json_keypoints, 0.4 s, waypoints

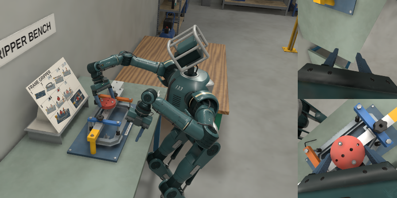R 504 -92 186, -25 36 -90, 83 56 0, 100. L 483 345 259, 40 4 -92, -82 46 -34, 55. Base. Camera 779 1351 1086, -30 -80 -51, -95 32 5
{"right": {"points": [534.2, -135.5, 293.4, 454.6, -125.2, 186.0, 553.9, -58.5, 185.5]}, "left": {"points": [434.6, 339.1, 369.1, 451.8, 362.0, 246.6, 513.7, 327.0, 272.0]}, "base": [0.0, 0.0, 0.000]}

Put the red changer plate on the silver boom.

{"right": {"points": [533.7, -134.8, 288.8, 458.4, -121.8, 181.2, 549.3, -60.6, 180.8]}, "left": {"points": [434.3, 339.5, 369.4, 451.4, 362.3, 246.9, 513.0, 326.7, 272.1]}, "base": [0.1, 0.1, 0.000]}
